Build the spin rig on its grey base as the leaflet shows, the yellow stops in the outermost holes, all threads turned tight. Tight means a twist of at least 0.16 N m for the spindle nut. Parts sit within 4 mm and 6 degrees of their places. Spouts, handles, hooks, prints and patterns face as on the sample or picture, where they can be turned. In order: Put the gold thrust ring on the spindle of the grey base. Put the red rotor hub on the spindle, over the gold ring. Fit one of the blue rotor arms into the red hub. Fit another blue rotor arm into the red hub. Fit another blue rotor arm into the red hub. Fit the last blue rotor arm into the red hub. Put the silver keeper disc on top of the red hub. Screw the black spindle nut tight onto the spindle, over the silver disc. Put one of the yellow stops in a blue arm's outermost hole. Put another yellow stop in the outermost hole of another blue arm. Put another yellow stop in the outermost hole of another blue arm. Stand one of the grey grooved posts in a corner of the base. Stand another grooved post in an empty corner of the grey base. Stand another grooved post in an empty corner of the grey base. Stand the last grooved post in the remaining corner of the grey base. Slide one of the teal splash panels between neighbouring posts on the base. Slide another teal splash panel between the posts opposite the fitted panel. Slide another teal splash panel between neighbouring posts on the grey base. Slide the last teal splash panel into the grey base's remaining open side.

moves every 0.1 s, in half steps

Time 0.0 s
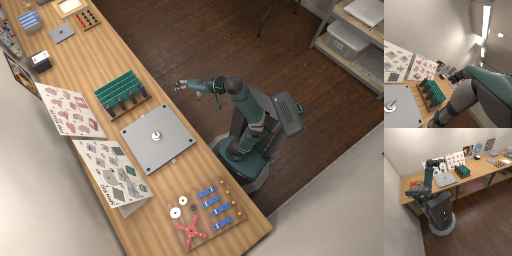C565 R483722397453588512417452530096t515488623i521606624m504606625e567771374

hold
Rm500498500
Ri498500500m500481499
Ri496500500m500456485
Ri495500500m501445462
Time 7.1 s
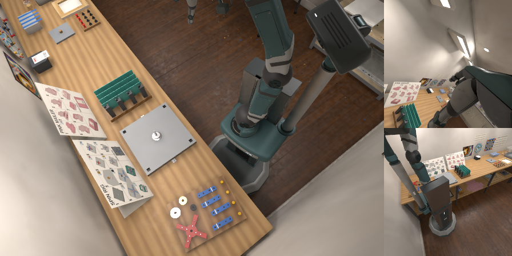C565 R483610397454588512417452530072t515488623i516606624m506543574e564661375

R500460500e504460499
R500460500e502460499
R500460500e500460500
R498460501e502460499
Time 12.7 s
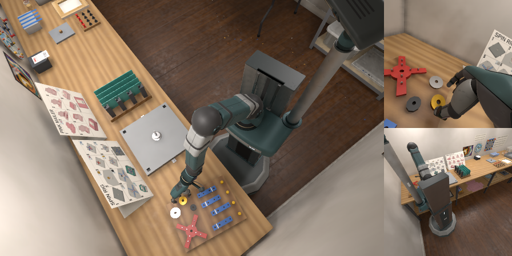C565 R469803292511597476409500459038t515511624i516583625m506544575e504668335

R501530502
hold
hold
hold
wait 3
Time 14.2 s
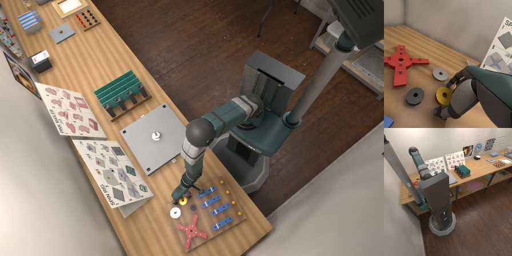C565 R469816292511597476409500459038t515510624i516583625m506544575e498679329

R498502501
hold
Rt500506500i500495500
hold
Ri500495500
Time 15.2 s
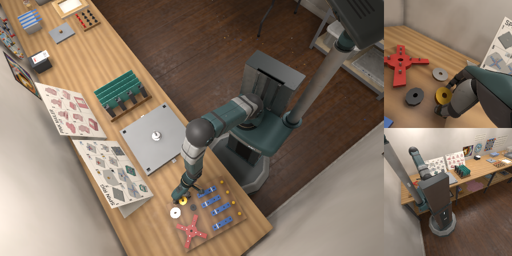C565 R468816292511597476409500459030t516513624i515573625m506544575e498679329

Rt499499500i500495500
R502502501i500495500
Rt499504500i500497500m500500499
Rt500510499i501492498m500500497
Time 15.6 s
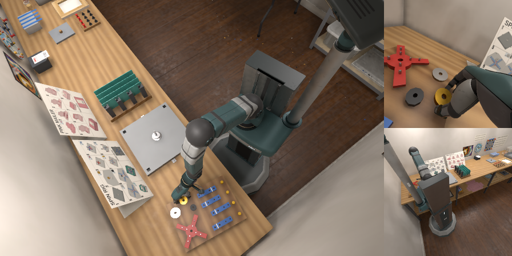C565 R468816292510597476409500459028t515514624i515571626m506544574e498679329

Rt501516498i502486496
Rt501517498i502485496m500500497
Rt501518497i502485496m500500497
Rm500500497
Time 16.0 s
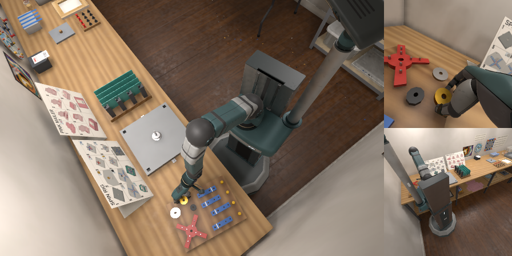C565 R469816292511597477409500459025t515516624i516568625m506544570e498679329

Rm500500497
Rm500500497
hold
R498496501m500500497
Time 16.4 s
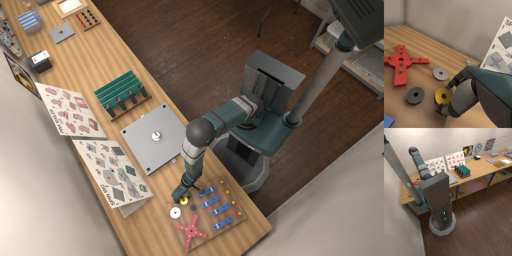C565 R469816292511597477409500459025t515516624i516568625m506544567e498679329

R498486501
R498476501t501514498i501487497m500500497
R500466500t501509499i500492499m500501498
R500462500t501508499i500493499
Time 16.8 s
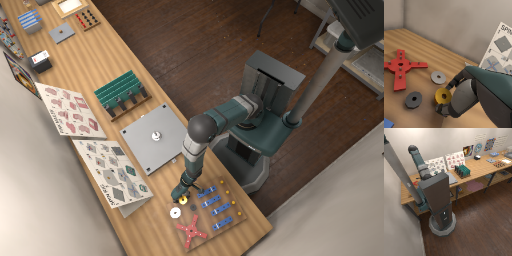C565 R468811292511597476409500459025t515517624i515569625m506544564e500675331

R500464500t501510499i501490498m500501499
R500474500t501511498i502488497
Rt501513498i502487497
Rt501515498i502486496
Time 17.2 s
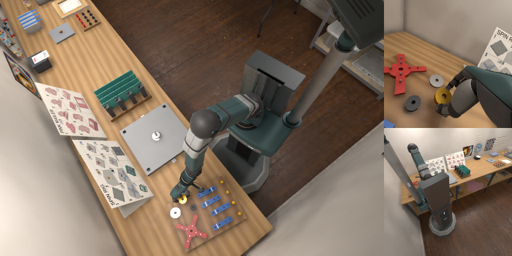C565 R468806292511597476409500459025t515517624i515569625m506545563e502670334

Rt502516498i503484496
hold
R500486500
R501464502
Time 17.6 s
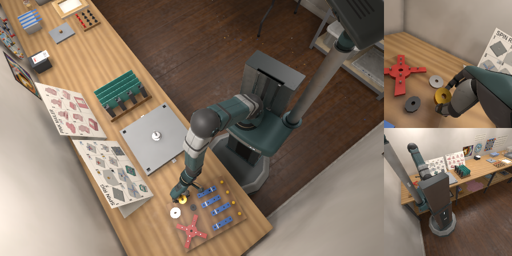C565 R468804292511597476409500459025t515517624i516569625m506545563e503669334

R493438514500504500500
R487414535500508500500
R474418563500516500500
R462446591500524500500
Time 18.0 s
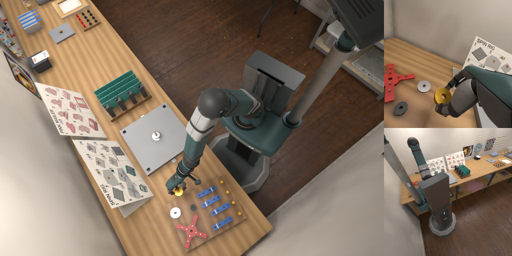C565 R464788302508596475406499467025t515517624i516569625m506545563e510657345

R453474608500530500500
R449490617500532500500
R448498622500534500500
R448502624500534500500
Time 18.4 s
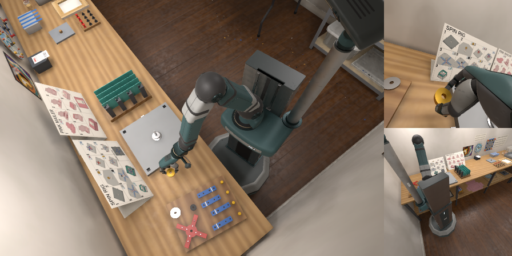C565 R453786326502596473400500491025t515517624i516569625m506545563e508653358

R447502624501534502500
R447502624501534502500
R447500624500534500500
R447500624500532500500
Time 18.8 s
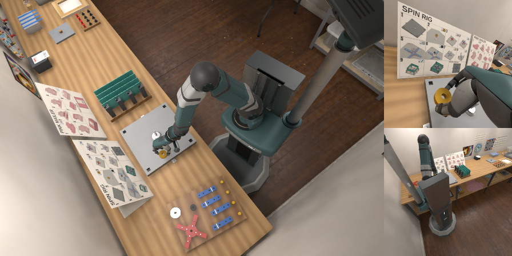C565 R442786351495596473401500516025t515517624i516569625m506545563e504653369

R447500626501532502500
R449502626501530502500
R450504623501528502500t503516497i501485496
R452508621500528500500
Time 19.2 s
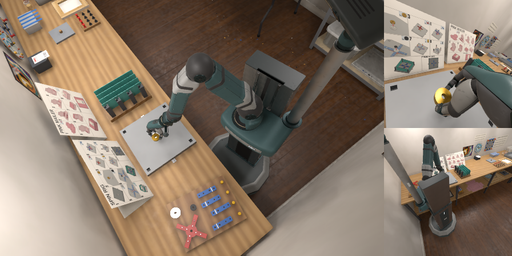C565 R432786373489596474406499535025t515517624i516569625m506545563e500655380

R462520597500522500500
R478538558502512501500
R490538525502504501500
R497520511
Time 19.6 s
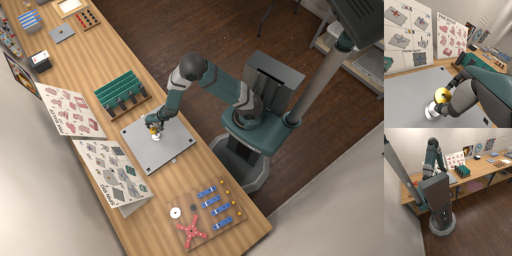C565 R426793386487596476410499545025t517517624i515569625m506545563e493661386

hold
hold
hold
R501502502
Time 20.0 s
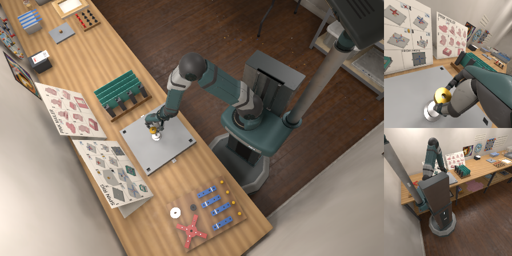C565 R426793387486596476410498545025t517517624i515569625m506545563e493662386

R501506502501500498500
R501514502
R500518500500500500500
R500522500
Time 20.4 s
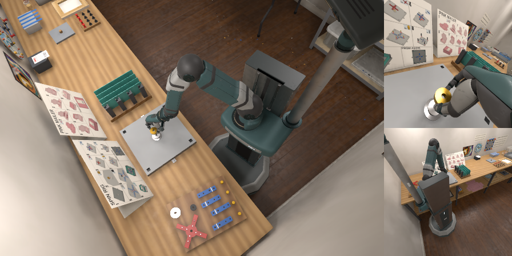C565 R426796387487596476410499544025t517517624i515569625m506545563e491664387

R500524500t500516497
R500526500
R500530500
R500540500
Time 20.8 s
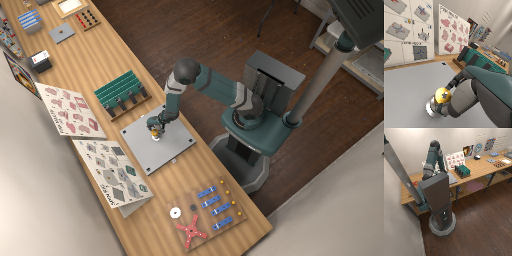C565 R426803387487596476410499544025t516517624i515568625m506545563e486668387

R501542502
R501536502
R500524500
R500512500
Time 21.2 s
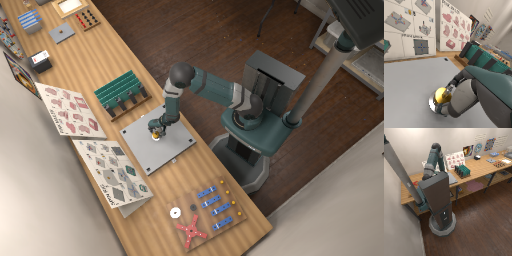C565 R426810387487596476410499544025t516517624i515568625m506545563e482675388

hold
hold
R501502502t500512498i501489497
Rt500504499i500496499
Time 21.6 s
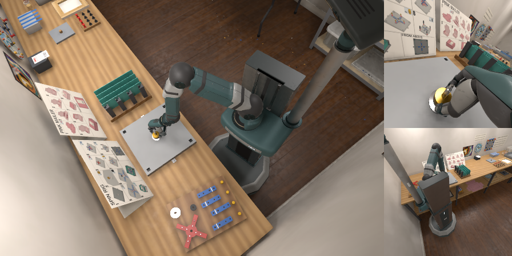C565 R426810387487596476410499544025t516516624i515568625m506545563e481675388

R500500500t500499500i500501500
R500496500t500497500i500504500
R500484500t500496500i501505500
R500470500t499490500i500514500m500499505
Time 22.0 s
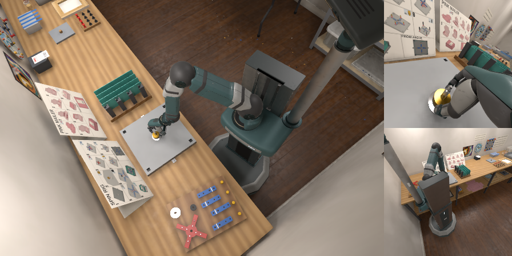C565 R426808387487596476410499544032t516512624i515573625m506545563e482674388

R500452500t499494500i500512500m500499506
R502440499t499499500m500500506
R502440499i500502500m500500506
R499450498m500499505
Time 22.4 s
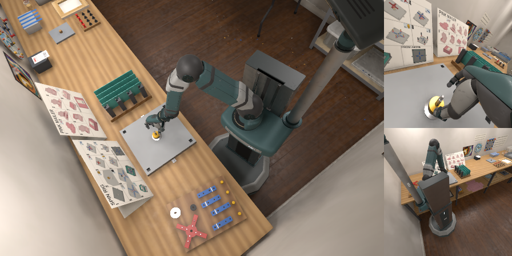C565 R426796387487596476410499544040t515509624i515583625m506544571e490665387

R499472498t500501500m500499504
Rt500501500
hold
hold
R507502481500496500500t500493500i500507500
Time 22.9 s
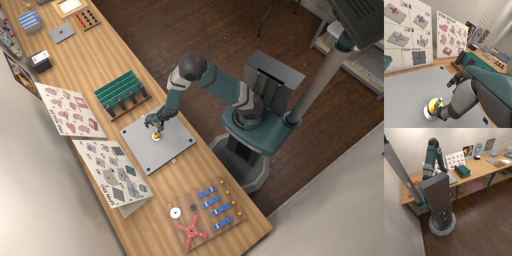C565 R426793387487596476410499544038t515510624i515583625m506543574e492662386

R517504456498492501500
R528506426498486501500
R538508403498480501500t500498500
R544510389496478501500
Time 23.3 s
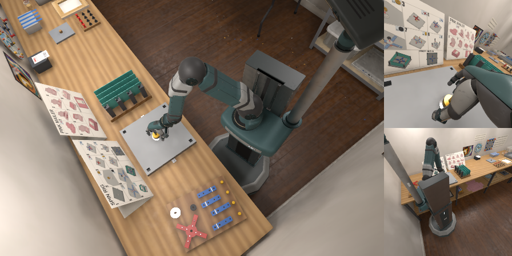C565 R432795373489596474406499535048t515503624i515590625m506543574e492661380

R545510384496476501500
R545510382496474501500
R546510380496474501500
R546510378496472499500
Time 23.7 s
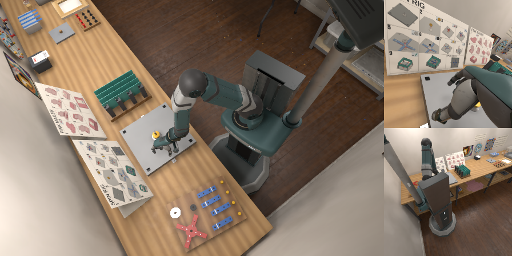C565 R442797349494595470401499517049t515503624i515590625m506543574e493662367

R546510380496472499500
R546510380494472500500
R546510378494472500500
R548510377496472499500
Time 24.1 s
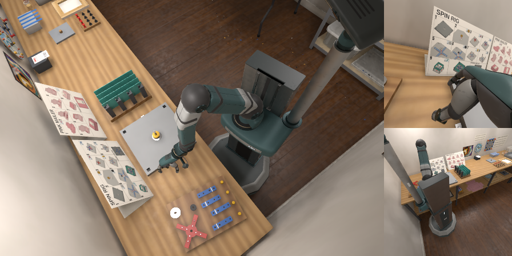C565 R452799324500594467400499496049t515503624i515590625m506543574e496664353

R548510379496472499500
R546510380496474499500
R548510377496474499500
R548510377496476499500
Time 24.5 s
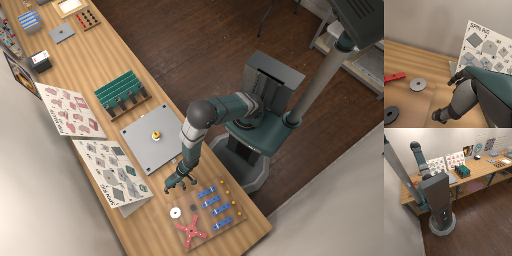C565 R462801299508594465403499476049t515503624i515590625m506543574e501667339

R548510379495478497500
R546510380495478497500
R546510380496478499500
R547510384496480499500
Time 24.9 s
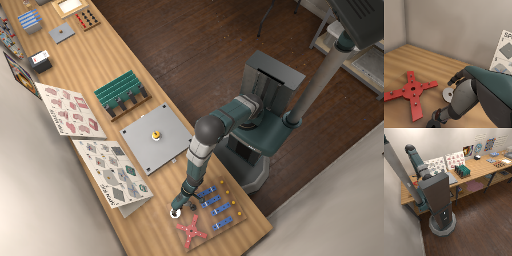C565 R471803277514593465407500462049t515503624i515590625m506543574e507672327

R546510392495484497500
R532516421498488499500
R520520451498492499500
R510514477
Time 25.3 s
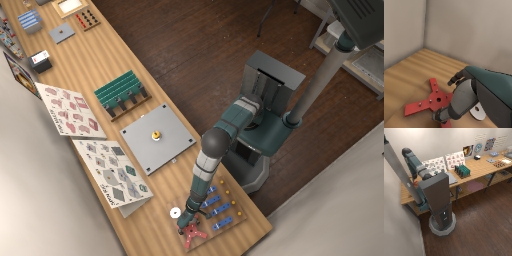C565 R480807256519592465412500452049t515503624i515590625m506543574e511678319

hold
hold
hold
R498510501498502501500
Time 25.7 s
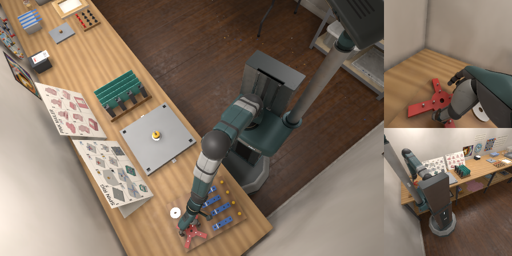C565 R480807255520591465412500452049t515503624i515590625m506543574e511679318

R496524501498504499500
R498530501
R498530501
R500524500
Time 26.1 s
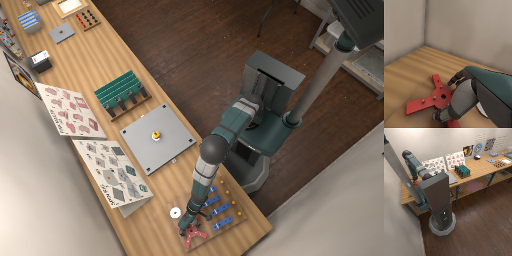C565 R480814255520591463412500453049t515503624i515590625m506543574e510684316

R500518500
R500512500
hold
hold
Rt500505500i500494500
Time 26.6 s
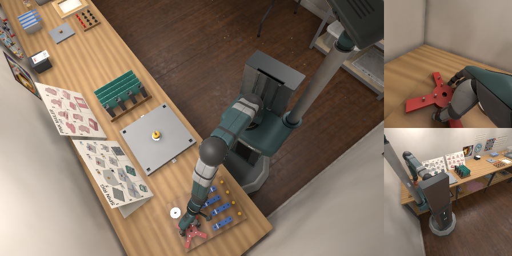C565 R480816255520591463412500453049t515503624i515590625m506543574e509686315

hold
Rt500505500i500494500
Rt500505500i500494500
Ri500495500
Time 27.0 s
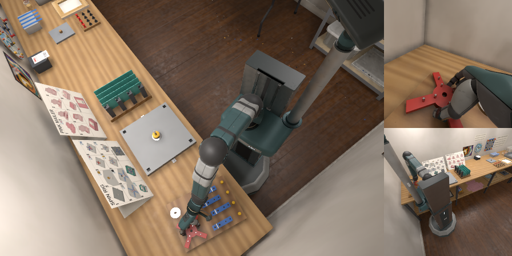C565 R480816255520591463412500453041t516507624i515583625m506543574e509686315

Rt500504500i500495500
Rt499504500i500499500
Rt499504500
Rt500504500i501495500
Rt500511499i501487499m500500498
Rt501518498i502480497m500500497
Rt501520498i502480497m500500497
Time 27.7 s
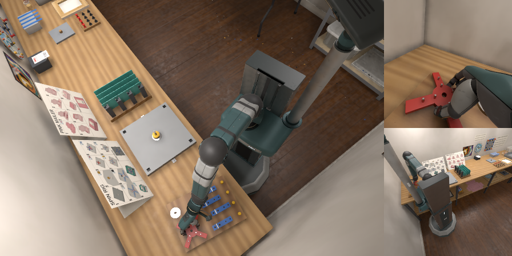C565 R480816255520591463412500453035t516511624i516579625m506543571e509686315

Rt501521497i502479496m500500497
Rm500500497
Rt501521497m500500497
Rm500500497
hold
Rm500500497
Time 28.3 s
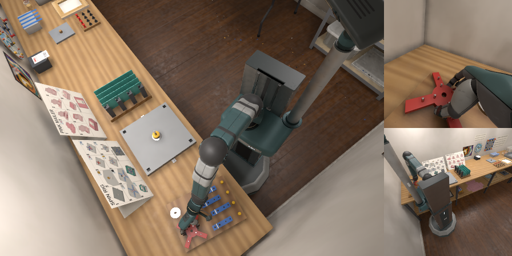C565 R480816255520591463412500453034t516512624i516579625m506543567e509686315

R500492500
R500482500
R498468501m500501498
R499460502
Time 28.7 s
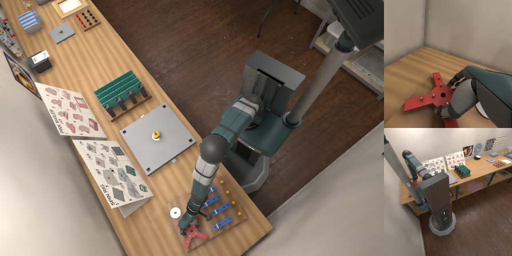C565 R480811256520591463412500453033t515512624i516578625m506544564e510683316

R500458500
R500466500
R502480499
hold
